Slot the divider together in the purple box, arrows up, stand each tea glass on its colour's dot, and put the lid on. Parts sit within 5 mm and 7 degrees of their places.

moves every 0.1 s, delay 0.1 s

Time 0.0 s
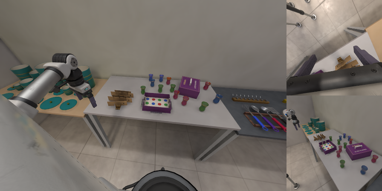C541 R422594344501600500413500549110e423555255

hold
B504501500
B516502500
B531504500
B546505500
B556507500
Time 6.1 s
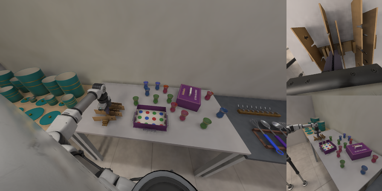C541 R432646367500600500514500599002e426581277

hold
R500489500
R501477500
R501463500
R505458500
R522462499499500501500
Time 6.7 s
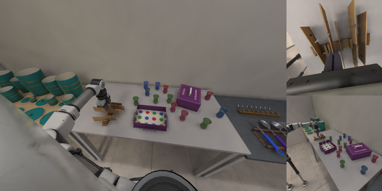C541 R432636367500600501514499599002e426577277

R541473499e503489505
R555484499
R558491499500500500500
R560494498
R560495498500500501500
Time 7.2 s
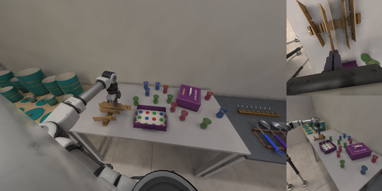C541 R455625367499600500514500599002e428571280

R560497499
R561499499
R561500499500500500500
R561500498
R560501499
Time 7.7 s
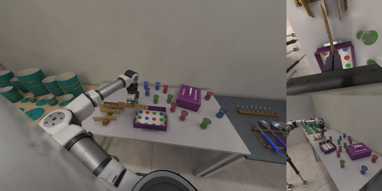C541 R485624366497600500514500599002e434568291

R559503499500500501500
R556509499
R551514499e524509527
R537515499
R523512499
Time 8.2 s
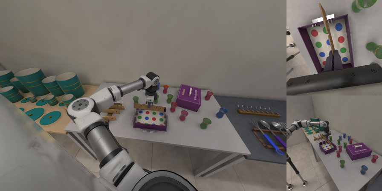C541 R513628366496600500513500599002e446568306

R510507500
hold
hold
hold
R499500501
R497500503
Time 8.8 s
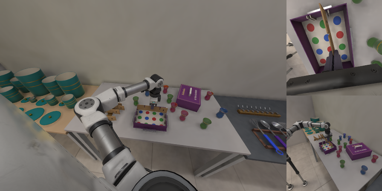C541 R517630366496600500513500599002e449571309

R496500504
R497501503
R499503501
R500504500
R500505500
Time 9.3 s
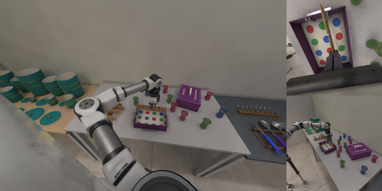C541 R516631367496600500514500599002e449571309

R501505500
R501505500
R501504500
R500504500500500499500
R500505500500500497500
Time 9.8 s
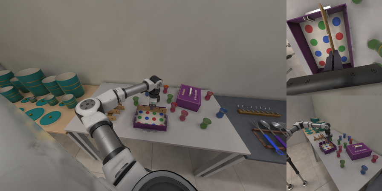C541 R516633367496600500513500599002e449572309

R499505500500500496500
R499503500
hold
hold
R500507500
R500513500
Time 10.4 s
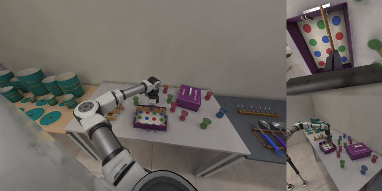C541 R516635367500600500513500599002e448574308

R500518500
R500518500
R500517500
R500514500
R500512499
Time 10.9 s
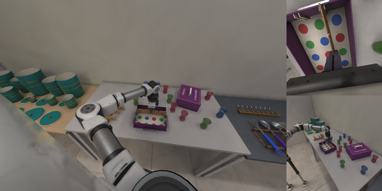C541 R516643367500600500514500599002e448578308

R500509500500500500516
R500505500
hold
hold
hold
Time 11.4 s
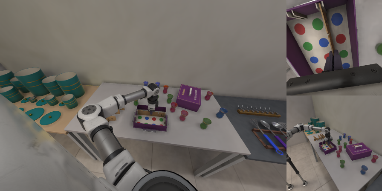C541 R516647367500600500514500599002e448580308

hold
hold
hold
hold
hold
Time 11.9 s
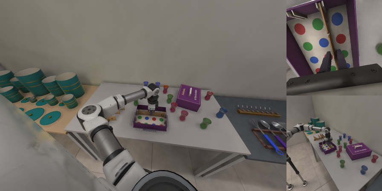C541 R516647367500600500514500599018e448580308

R500491500
R498481501
R493470502
R484467503
R468475507
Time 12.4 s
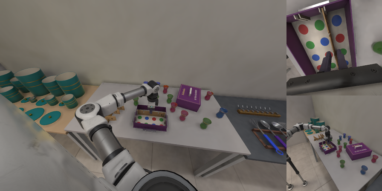C541 R515640367500600500514500599018e447576307

R454489510
R447497512
R446499512e483503480
R446499512
R446499512
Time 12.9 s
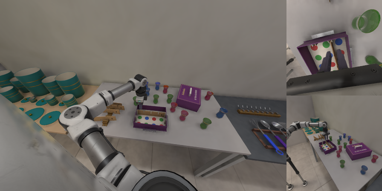C541 R494633372500600500514500599018e440573299

R446498512
R446499512
R446499512
R446499512500501500500
R446499512
